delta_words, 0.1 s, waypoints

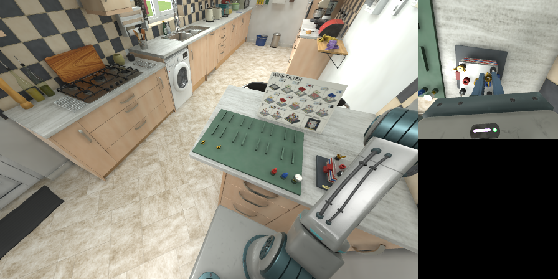R 704 516 345, -1 100 0, 97 1 -23, 16. Base. Camera 670, 0 76 65, 100 0 0

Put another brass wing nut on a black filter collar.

R right 11 down 8 ccw 2 close 9 B500500500
